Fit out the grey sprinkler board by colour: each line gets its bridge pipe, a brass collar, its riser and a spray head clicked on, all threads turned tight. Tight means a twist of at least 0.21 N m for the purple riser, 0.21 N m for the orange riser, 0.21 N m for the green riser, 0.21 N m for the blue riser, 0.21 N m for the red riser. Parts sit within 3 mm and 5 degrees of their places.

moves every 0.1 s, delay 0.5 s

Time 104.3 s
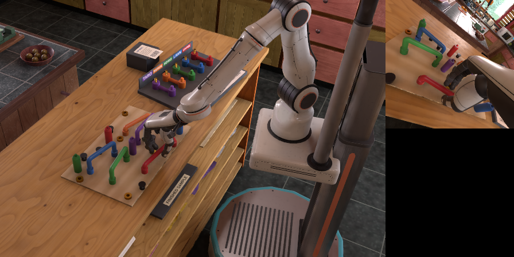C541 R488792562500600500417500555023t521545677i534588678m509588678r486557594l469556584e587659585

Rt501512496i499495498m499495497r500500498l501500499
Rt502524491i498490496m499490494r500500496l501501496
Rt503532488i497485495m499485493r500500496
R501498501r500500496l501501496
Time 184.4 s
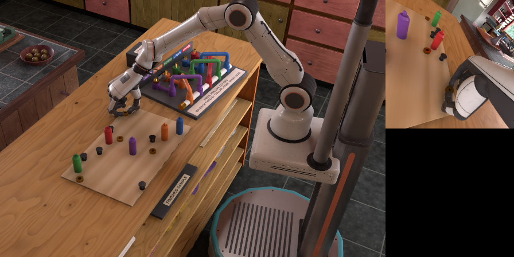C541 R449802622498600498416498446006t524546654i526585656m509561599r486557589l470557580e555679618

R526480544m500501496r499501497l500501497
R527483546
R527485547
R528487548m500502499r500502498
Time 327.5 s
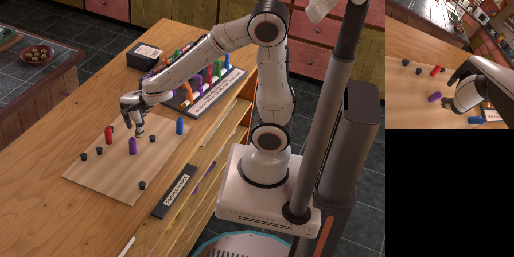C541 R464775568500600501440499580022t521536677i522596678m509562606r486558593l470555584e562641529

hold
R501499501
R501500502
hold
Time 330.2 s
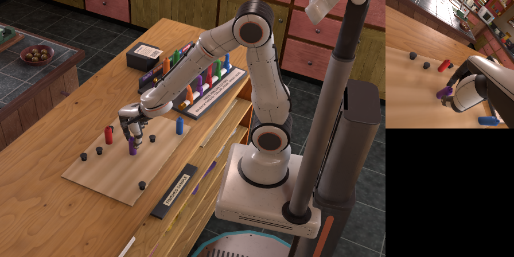C541 R463786567501600500439501579013t522542677i522590678m509562606r486558593l470555584e552643531

Rm500500495r500500496l501501496
R500494501t502518495m500500495r500500496l501501497
R499485503r500501496l501501497
R493478512500499500500m500500496r500501496l500501497
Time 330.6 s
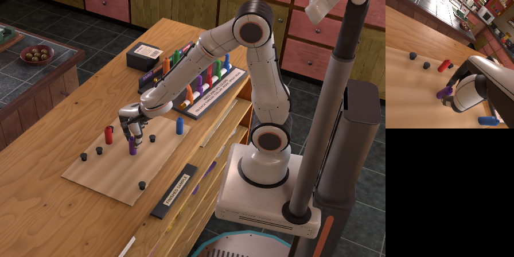C541 R463786567501600500439501579010t522544676i522587678m509562604r486558592l470556583e552643531

R485476525500498500500m500500496r500501496l500501497
R479480536500498500500
R477487542500498500500m500500496r500501496l500501497
R476492545
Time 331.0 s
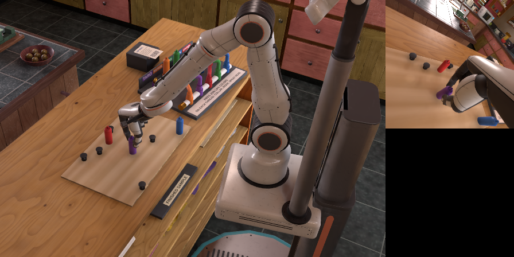C541 R463785568501600500439501579009t522544676i522587678m509562598r486558587l470557578e553643531

R478494547500498501500m500501497r499501497l500501498
R481494548501498501500
R486494549501498501500m500502498r499502499
R491494550501498501500
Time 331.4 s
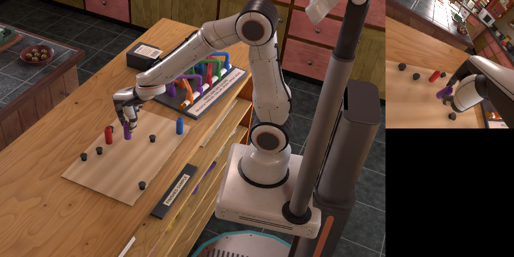C541 R455776582501600499437501578009t522544676i522587678m509562593r486559583l469558574e553643534

R496494553501498501500
R501494553501498501500
R506494552501498501500
R512494551501498501500
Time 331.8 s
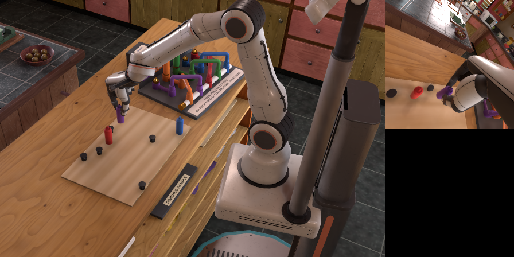C541 R448774600501600499435502576010t522544676i522587678m509563590r485559580l469559573e546646541

R517494549501498501500
R521494547501498501500
R524495545501497501500
R529495544
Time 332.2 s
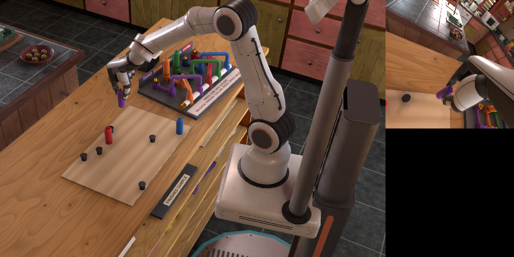C541 R447772622501600499432502573010t522544676i522587678m509564589r485561580l469559572e542650550

R532496540501498500500
R533496537
R533497534501499500500
R528498528501499500500
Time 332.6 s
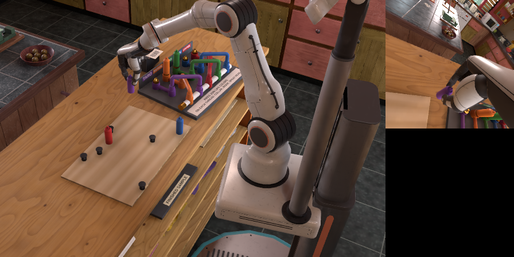C541 R456770646500600499429501570010t522544676i522587678m509564589r485561580l469559572e544654561

R520499521501498500500
R512501511
R506501504
hold
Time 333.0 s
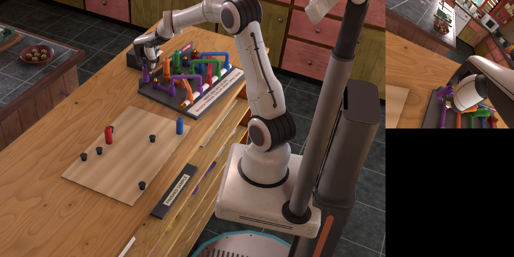C541 R470769662500600499427500569010t522544676i522587678m509564589r485561580l469559572e549655568

hold
hold
hold
R500498498
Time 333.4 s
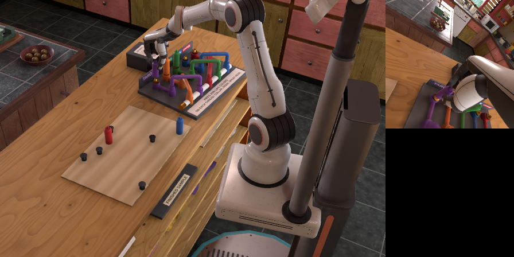C541 R476769669500600500426500567010t522544676i522587678m509564589r485561580l469559572e551657571

R500498497
R501498497
hold
hold
hold
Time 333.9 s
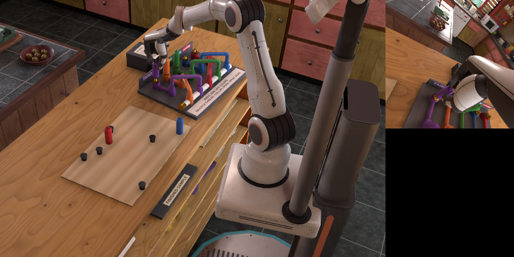C541 R476769669500600500426500568010t522544676i522587678m509564589r485561580l469559572e551657571

R501500499
R501502499
R502504499
R502505499
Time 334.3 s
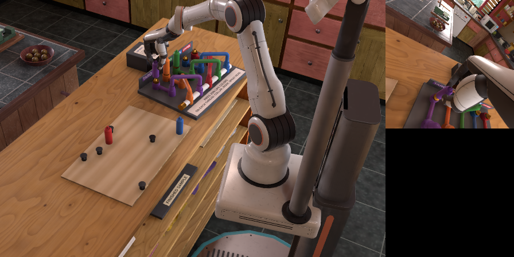C541 R476769668500600500426500568010t522544676i522587678m509564589r485561580l469559572e551656571

R501505499t503518495r500501499
R500504499
R500504499
R501504499
R501505498
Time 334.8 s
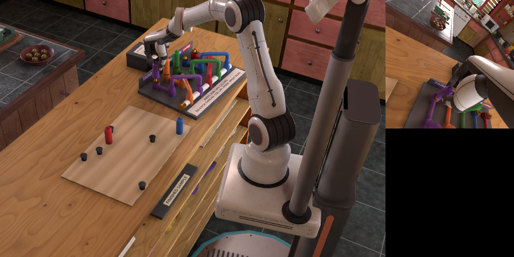C541 R476771668500600500426500567010t522544676i522587678m509564589r485561580l469559572e551657571

R501505498
R501499499
hold
R500499498
